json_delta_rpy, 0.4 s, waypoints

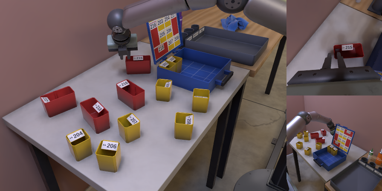R 180 -724 85, -44 -32 -84, -60 80 2, 18. Camera 891 -95 540, -65 -50 -57, -59 81 -3

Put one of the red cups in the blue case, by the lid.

{"arm": {"position": {"x": -15.9, "y": -11.7, "z": -30.2}, "rotation": {"roll": 0.0, "pitch": -0.1, "yaw": -0.1}}}
